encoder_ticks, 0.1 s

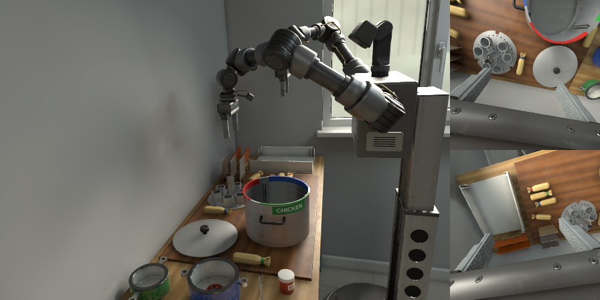R joints 151 31 -127 109 -74 47 158, 450 -271 475, 0 0 -100, 0 100 0, 110. L joints 128 11 -130 74 -71 45 148, 603 191 395, 0 0 -100, 0 100 0, 110. Torso joints 847. Base. Camera 223 1343 709, 32 -90 -31, -95 -31 -9
3761,2399,602,3290,1204,2577,3844,110,3509,2168,570,2892,1242,2555,3729,110,847,0,0,2048

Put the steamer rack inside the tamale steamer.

3770,2399,614,3306,1205,2581,3864,110,3519,2187,583,2923,1241,2542,3742,110,847,10,0,2027
